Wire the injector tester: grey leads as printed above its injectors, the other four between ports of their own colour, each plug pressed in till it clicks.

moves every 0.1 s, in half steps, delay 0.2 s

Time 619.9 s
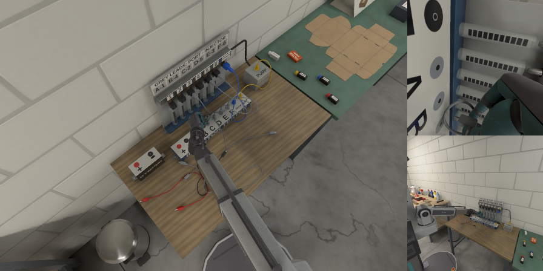C564 R499772401559552561428500569000t515536623i516560622m507533570r492529564l483531556e501734332

R528502475
R533510490
R534512508
R525512523
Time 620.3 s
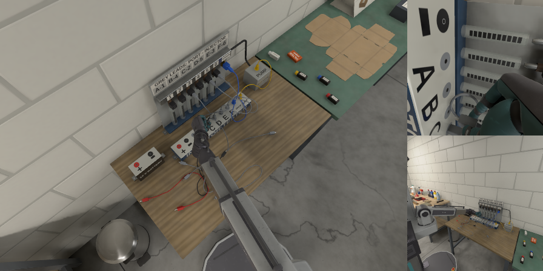C564 R503771395558555560428501569000t515536623i516560622m507533570r492529564l483531556e506731327

R513508530
R496504530
R486502525
R480500517
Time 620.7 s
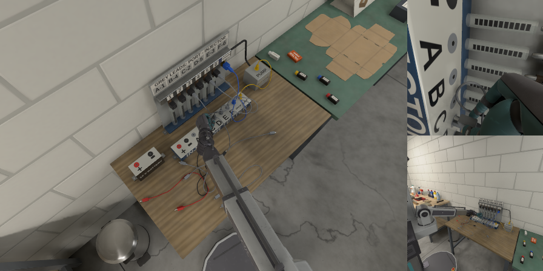C564 R508773400558556560428501569000t515536623i516560622m507533570r492529564l483531556e510733330

R479500507
R480500494
R483500486
R490498482
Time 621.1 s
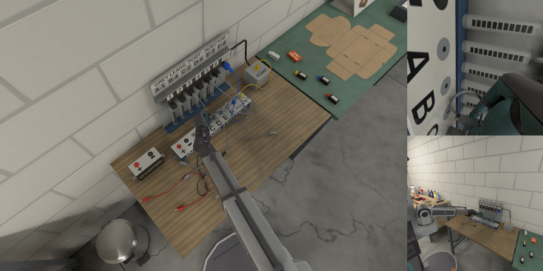C564 R503774403558555560428501569000t515536623i516560622m507533570r492529564l483531556e506733334

R497498483
R501500490
hold
hold
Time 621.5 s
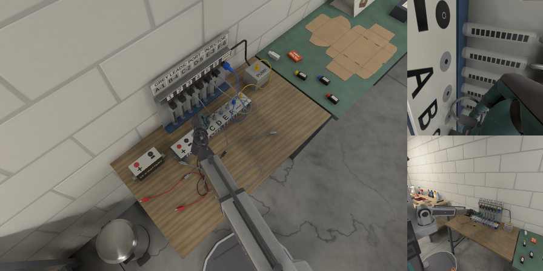C564 R502773399558555560428501569000t515536623i516560622m507533570r492529564l483531556e505733331

hold
R508498497493500510500
R520498494486500517500
R527498499483500520500
R527502504482500521500
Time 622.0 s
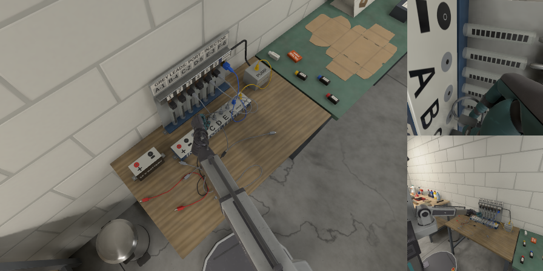C564 R502773398557558559428500569000t515536623i516560622m507533570r492529564l483531556e506732330

R520502514483500520500
R511502523487498516500
R499502524493500510500
R487502521
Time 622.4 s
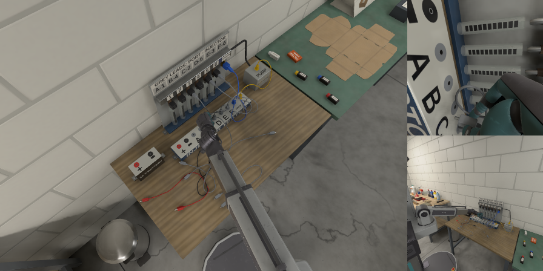C564 R507774398549571551428499570000t515536623i516560622m507533570r492529564l483531556e514727334

R482500513
R483500503
R487500493
R494500489
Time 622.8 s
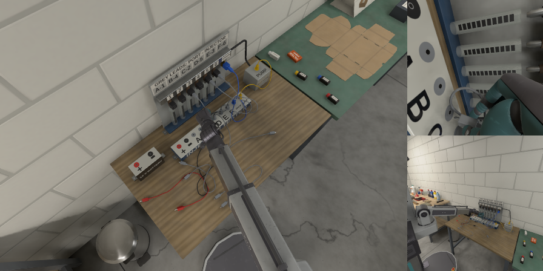C564 R505774403544576548428498570000t515536623i516560622m507533570r492529564l483531556e514727339

R499500490
R501500493
hold
hold
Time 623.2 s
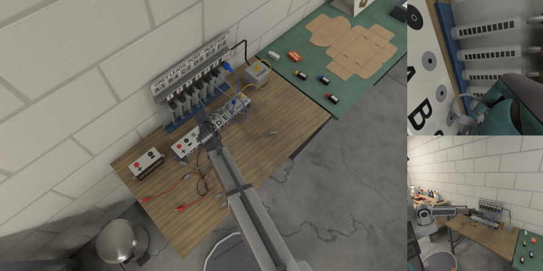C564 R504774401544576548428498570000t515536623i516560622m507533570r492529564l483531556e512727337

hold
R500502503496490499500
R500502503494478497500
R501502504493466496500
